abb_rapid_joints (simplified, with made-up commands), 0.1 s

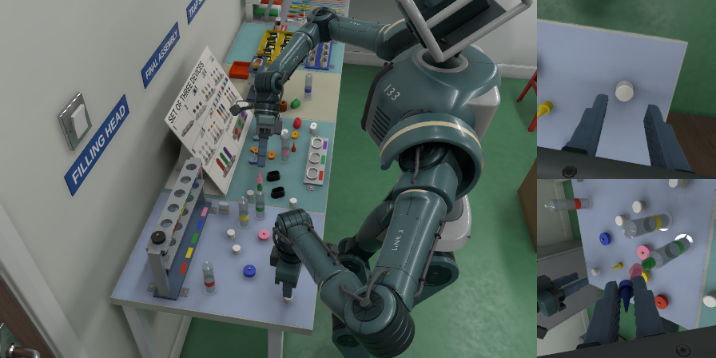R joints 81 42 -95 111 -81 44 52, 407 -9 184, -1 66 -75, 16 -74 -65, 14. L joints 57 74 -88 132 62 -74 -124, 290 280 72, 0 0 -100, 10 100 0, 37. Torso joints 452. Base. Camera 243 897 991, 11 -72 -69, -99 -16 0
T_ROB_R: MoveAbsJ [80.7,41.5,-95.0,111.1,-81.4,44.4,51.8], v10, fine, tool0;
T_ROB_R: g_MoveTo 14.4;
T_ROB_L: MoveAbsJ [56.9,74.4,-88.4,131.9,62.2,-74.0,-124.2], v10, fine, tool0;
T_ROB_L: g_MoveTo 37.2;
Set_torso [452.0];
Set_base [0.0,0.0,0.0];

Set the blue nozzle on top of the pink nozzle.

T_ROB_R: MoveAbsJ [79.7,40.4,-95.7,110.4,-83.0,43.3,52.4], v80, fine, tool0;
T_ROB_R: g_MoveTo 10.3;
